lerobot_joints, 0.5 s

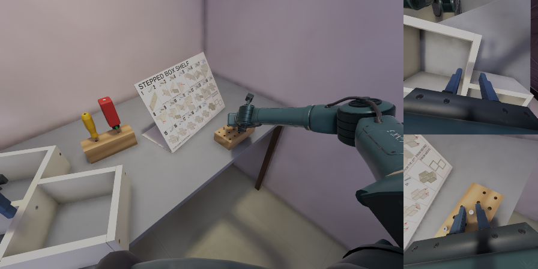R joints 71 47 -99 69 -145 44 81, 647 -422 64, 63 -31 -71, -45 -89 0, 23. L joints 108 58 -120 101 -82 76 -150, 449 314 176, -5 1 -100, 16 99 0, 40. Torso joints 406. Base. Head -22 42. Camera 107 -31 580, 69 -28 -67, -37 -93 0
{"right_j1.pos": 70.8, "right_j2.pos": 47.5, "right_j3.pos": -98.7, "right_j4.pos": 68.6, "right_j5.pos": -144.8, "right_j6.pos": 44.0, "right_j7.pos": 81.2, "right_grip.pos": 21, "left_j1.pos": 107.5, "left_j2.pos": 57.8, "left_j3.pos": -119.8, "left_j4.pos": 101.0, "left_j5.pos": -82.0, "left_j6.pos": 76.1, "left_j7.pos": -149.6, "left_grip.pos": 36, "t1.pos": 405.8, "forward.pos": 0.0, "left.pos": 0.0, "turn_left.pos": 0.0, "pan.pos": -21.9, "tilt.pos": 42.0}

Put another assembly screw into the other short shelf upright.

{"right_j1.pos": 70.8, "right_j2.pos": 47.5, "right_j3.pos": -98.7, "right_j4.pos": 68.6, "right_j5.pos": -144.8, "right_j6.pos": 44.0, "right_j7.pos": 81.2, "right_grip.pos": 0, "left_j1.pos": 107.5, "left_j2.pos": 57.8, "left_j3.pos": -119.8, "left_j4.pos": 101.0, "left_j5.pos": -82.0, "left_j6.pos": 76.1, "left_j7.pos": -149.5, "left_grip.pos": 36, "t1.pos": 405.8, "forward.pos": 0.0, "left.pos": 0.1, "turn_left.pos": 0.0, "pan.pos": -21.9, "tilt.pos": 42.0}
